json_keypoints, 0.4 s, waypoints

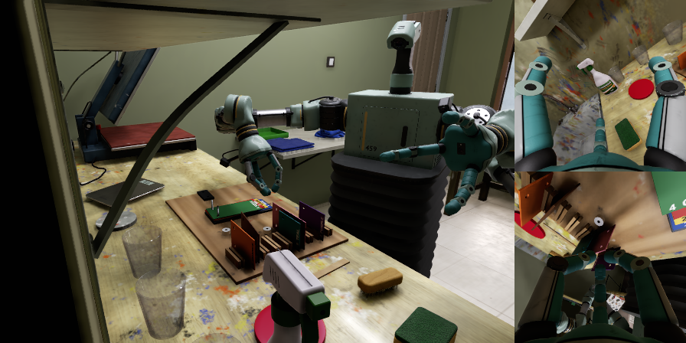R 461 -185 118, 11 53 -84, -99 6 -9, 15, tips 0 -16 146, 13 8 146, -13 7 146. L 541 197 287, 91 -40 -8, -41 -90 -16, 142, tips 0 82 147, 71 -41 147, -71 -41 147. Base. Camera 1116 298 445, -74 -59 -32, -62 78 -1
{"right": {"points": [448.0, -248.7, 219.3, 478.7, -186.4, 119.9, 444.2, -184.3, 116.6], "thumb": [0.0, -15.8, 146.4], "index": [13.0, 7.9, 146.0], "middle": [-13.0, 7.5, 146.1]}, "left": {"points": [431.6, 245.3, 297.3, 508.2, 124.5, 274.4, 574.2, 270.4, 299.8], "thumb": [0.0, 82.0, 146.6], "index": [71.1, -41.1, 146.5], "middle": [-71.1, -41.0, 146.5]}, "base": [0.0, 0.0, 0.000]}

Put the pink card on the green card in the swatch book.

{"right": {"points": [452.8, -171.7, 224.3, 484.6, -138.1, 112.2, 451.0, -126.2, 111.9], "thumb": [0.0, -16.1, 146.1], "index": [13.6, 8.4, 146.3], "middle": [-13.5, 8.0, 146.4]}, "left": {"points": [431.7, 246.7, 296.8, 508.2, 125.8, 274.1, 574.3, 271.6, 299.6]}, "base": [0.1, 0.1, 0.000]}
